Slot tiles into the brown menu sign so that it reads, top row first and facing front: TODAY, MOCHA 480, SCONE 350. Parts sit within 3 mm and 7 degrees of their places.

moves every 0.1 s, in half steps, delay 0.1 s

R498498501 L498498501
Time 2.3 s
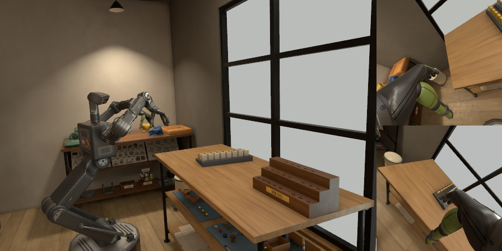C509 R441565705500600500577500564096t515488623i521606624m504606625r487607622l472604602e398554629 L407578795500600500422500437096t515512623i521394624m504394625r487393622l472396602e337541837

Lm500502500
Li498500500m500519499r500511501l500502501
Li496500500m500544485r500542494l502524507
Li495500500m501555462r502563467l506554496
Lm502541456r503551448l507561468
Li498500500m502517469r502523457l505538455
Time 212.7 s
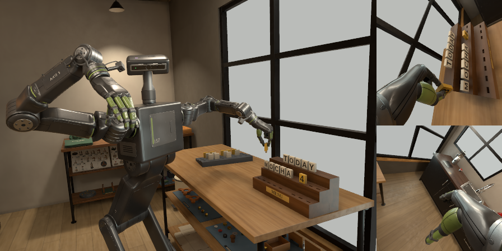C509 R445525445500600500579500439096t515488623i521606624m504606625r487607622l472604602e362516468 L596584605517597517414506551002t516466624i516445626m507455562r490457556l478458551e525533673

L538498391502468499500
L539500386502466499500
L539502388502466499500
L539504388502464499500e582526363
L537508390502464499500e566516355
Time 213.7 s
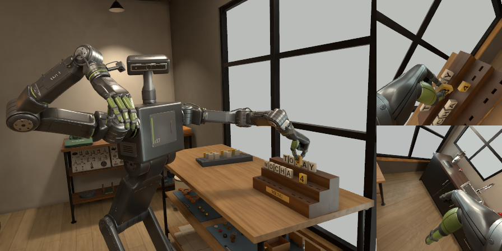C509 R445525444500600500579501439096t515488623i521606624m504606625r487607622l472604602e362516467 L617587546502597524401505488002t516466624i516445626m507455562r490457556l478458551e566549604

L519524446499474498500
L512536473499476498500
L507550492500480497500
L503546500499488498500t501487496i503515494
L501532502
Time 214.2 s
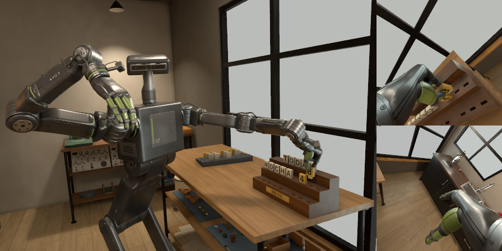C509 R445525444500600501579500439096t515488623i521606624m504606625r487607622l472604602e362516467 L621597532497597524407506464002t516466624i516445626m507455562r490457556l478458551e562551579

L501516504
hold
hold
hold
hold
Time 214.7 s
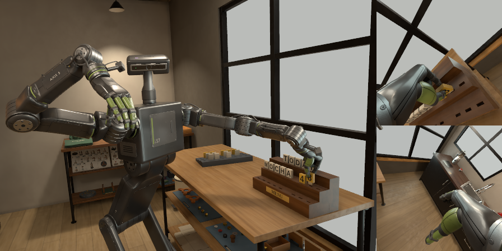C509 R445525444500600501579501439096t515488623i521606624m504606625r487607622l472604602e362516467 L621602532497597524408506462002t516467624i517445626m507455562r490457556l478458551e561554579

hold
L499496506
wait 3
L500500503
L499506506500498497500e502496499
L499510506
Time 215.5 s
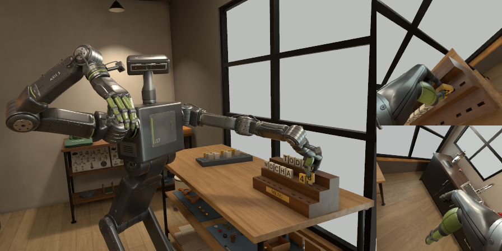C509 R445525444500600501579501439096t515488623i521606624m504606625r487607622l472604602e362516467 L621601532497597524408506462002t516467624i517445626m507455562r490457556l478458551e561554579

L499508506
L498508504
L500510503
L500510503
L500510503
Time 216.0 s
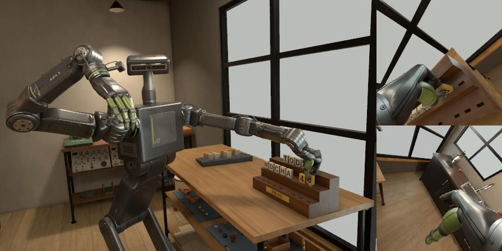C509 R445525444500600501579501439096t515488623i521606624m504606625r487607622l472604602e362516468 L621605533498597524408507461002t516467624i517445626m507455562r490457556l478458551e561554579

L500506503
L500502503
hold
hold
Lt501488496i501512495
L500498503500502500500t500495498i500505498
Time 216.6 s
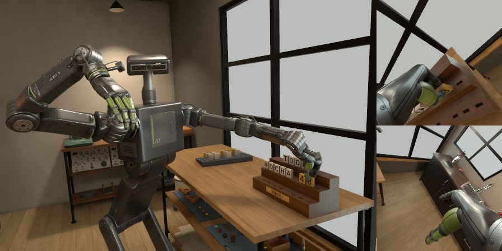C509 R445525444500600501579501439096t515488623i521606624m504606625r487607622l472604602e362516468 L621606533498597524408507461002t516467624i517445626m507455562r490457556l478458551e561555579

Lt500501500i500499500
Lt500503500i500497500
Lt500504500i500496500
hold
Lt500501500i499495500m500500502r500501502l500501501
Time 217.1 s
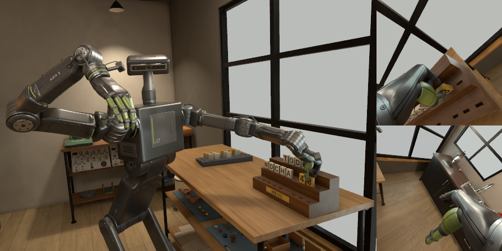C509 R445525444500600501579501439096t515488623i521606624m504606625r487607622l472604602e362516468 L621606533498597524408507462007t515470624i517441626m507455562r490457556l478458551e561555579

L500496503t500503500i499492500m500501505r500502503l500501503
L498486501t500506501i499490500m500503506r500503505l501502506
L497474502m500501506r500501506
L498462507498508501500t500503500i499495500m499500504
L498452511498516501500m499499505r500500504l500500502
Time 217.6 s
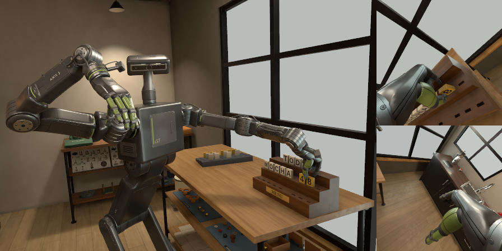C509 R445525444500600501579501439096t515488623i521606624m504606625r487607622l472604602e362516468 L621603532498597524407507463018t515476625i516430626m507457569r490460562l479461556e562554580

L505438526500528500500m500500502r500500502l500500502
L510428547500540500500m500500502r500500502
L517432572498548501500i500501500m500500502r500500501l500500502
L517446592500552503500
L518460601500554500500e492476639
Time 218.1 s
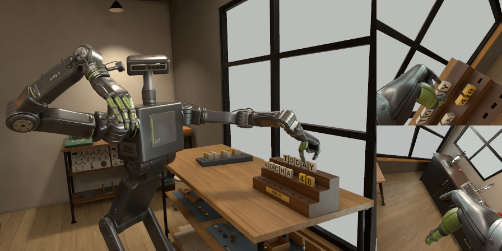C509 R445525444500600501579501439096t515488623i521606624m504606625r487607622l472604602e362516468 L624586545506597523400507497018t515476624i515429626m506457574r490459566l478461559e566548601

L519474606500554500500
L520488607498552501500
L521502604498550501500
L518516591498544501500
L514530575500536500500
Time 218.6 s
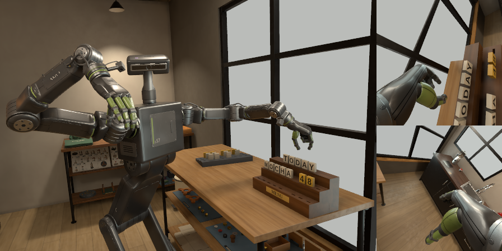C509 R445525444500600501579501439096t515488623i521606624m504606625r487607622l472604602e362516467 L630582573517597517411507545018t515476624i515429626m506457574r490460566l478461560e559544637

L508544551500522500500
L504550529
L501532512500502500500
L500510503
hold
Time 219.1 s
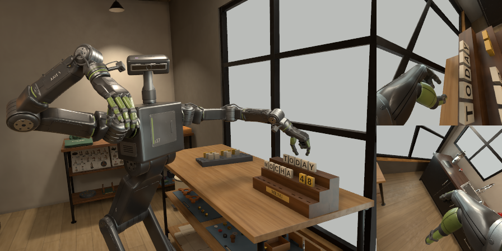C509 R445525444500600500579500439096t515488623i521606624m504606625r487607622l472604602e362516467 L632592582519597515418507557018t515476624i515429626m506457574r490460566l478461560e554545647

hold
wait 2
L499498498
hold
L499496498
hold
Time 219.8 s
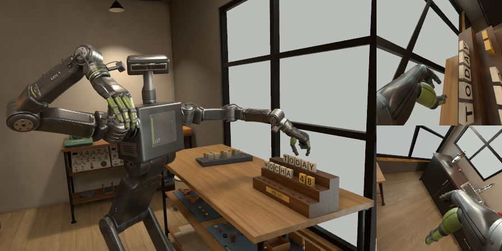C509 R445525444500600500579501439096t515488623i521606624m504606625r487607622l472604602e362516467 L632592582519597515418507557018t515476624i515429626m506457574r490460566l478461560e554545647

hold
hold
B498502501
B492506505
B483512509
B474519514
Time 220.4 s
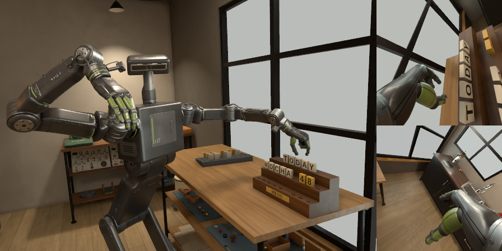C509 R446525445500600501579501439096t515488623i521606624m504606625r487607622l472604602e362516469 L632592584519597515418507557018t515476624i515429626m506457574r490460566l478461560e553545649

B466525519
B459530523
B454534525
B450536527
B448537528
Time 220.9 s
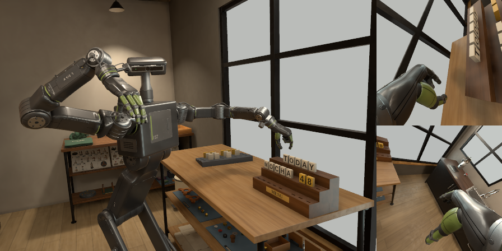C509 R447525470500600500584500445096t515488623i521606624m504606625r487607622l472604602e363516486 L623592622518597516414507550018t515476624i515429626m506457574r490460566l478461560e539545681

B447538529
B448537528
B451535527
B455533525
B461529522
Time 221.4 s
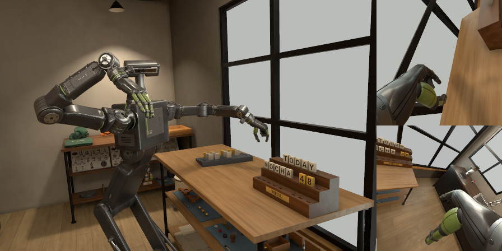C509 R447525505500600500589500455096t515488623i521606624m504606625r487607622l472604602e361516511 L605592675516597518409507541018t515476624i515429626m506457574r490460566l478461560e516545723

B467524518
B475518514
B484512509
B493505504
hold
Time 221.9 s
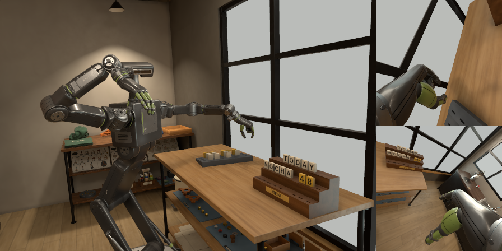C509 R445524525500600500592500460096t515488623i521606624m504606625r487607622l472604602e359517525 L591592705515597519407508535018t515476624i515429626m506457574r490460566l478461560e500545747

hold
hold
hold
hold
hold
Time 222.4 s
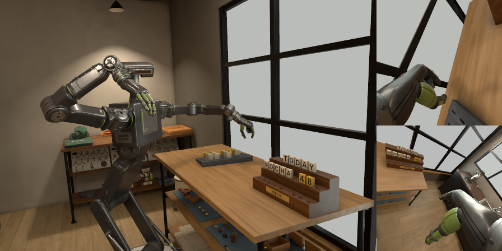C509 R446525523500600501592501460096t515488623i521606624m504606625r487607622l472604602e359516525 L592592704515597519407507535018t515476624i515429626m506457574r490460566l478461560e499545747

hold
hold
L496498508500516500500
L491498524500530500500
L481498552500538500500
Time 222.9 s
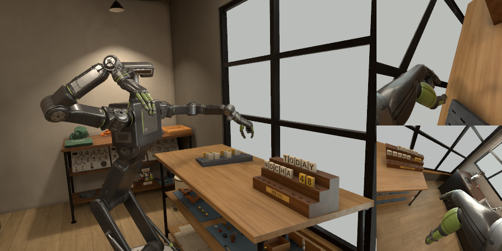C509 R446525524500600500592501460096t515488623i521606624m504606625r487607622l472604602e359516525 L592592705515597519408507539018t515476624i515429626m506457574r490460566l478461560e499545748

L473500570500542500500
L465506586500544500500
L460512593500546500500
L455524594500548500500
L448534591500550500500
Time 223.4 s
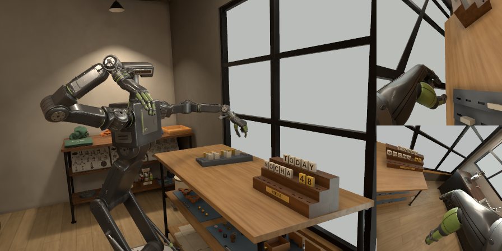C509 R445525524500600500592500460096t515488623i521606624m504606625r487607622l472604602e359516525 L584594725521597512431506572018t515476624i515429626m506457574r490460566l478461560e487541757

L443544588499548498500
L439554586499546498500
L444568575500542500500
L450578557500536500500
L466568535500524500500
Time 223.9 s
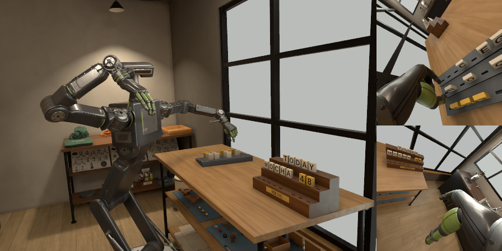C509 R445525524500600500592500460096t515488623i521606624m504606625r487607622l472604602e359516525 L570608749525597502467507594018t515476624i515429626m506457574r490460566l478461560e483541759

L482544519502512499500
L492522506
L496506501
hold
hold
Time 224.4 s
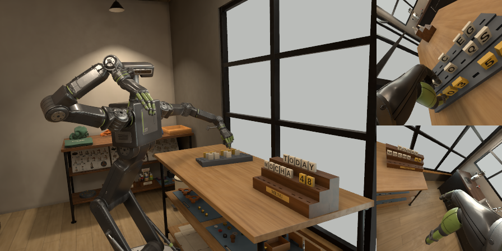C509 R445525524500600500592500461096t515488623i521606624m504606625r487607622l472604602e359516525 L565620754526597499479507597018t515476624i515429626m506457574r490460566l478461560e486545757

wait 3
L500498497
hold
hold
L502512499t500498500i500504500
L502524499t500496500i500506500
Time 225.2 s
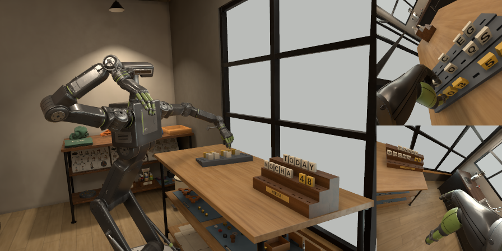C509 R445525524500600500592500460096t515488623i521606624m504606625r487607622l472604602e359516525 L565620754526597499478507597018t515476624i515429626m506457574r490460566l478461560e486545757

L500530500t500496500i500506499
L498526501t499496500i500507499
L499516498t499496500i500506500
L499506498t500496500i500504500
Lt500496500i500504500
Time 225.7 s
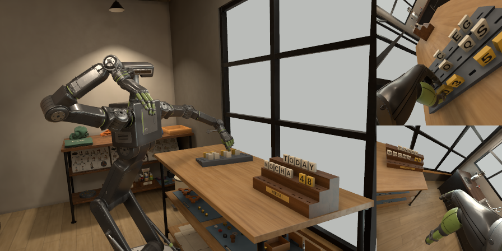C509 R445525524500600500592500460096t515488623i521606624m504606625r487607622l472604602e359516525 L565627754526597499478507597008t515471624i515438625m506457574r490460566l478461560e489549755

Lt500496500i500505500
Lt500496500
L500498500t500496500i501505500
Lt501496499i501505498m500500499l501500499
Lt501491497i502510496m500500497r500500497l501500497
